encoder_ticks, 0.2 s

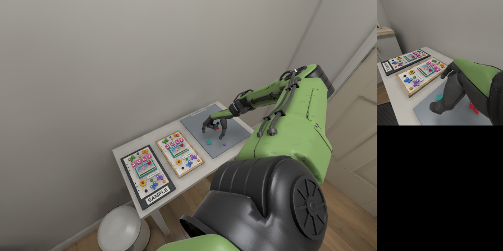R joints -53 89 68 55 100, 313 -506 81, -10 53 -84, 98 20 1, 47, tips 15 4 123, 15 89 124, 6 43 74, -10 40 66. Torso joints 732. Base. Head -51 48. Camera 99 -62 677, 42 -52 -75, -78 -63 0
1442,3063,2824,2670,3183,47,15,4,123,15,89,124,6,43,74,-10,40,66,732,0,0,2048,1466,2596

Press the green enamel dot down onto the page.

done
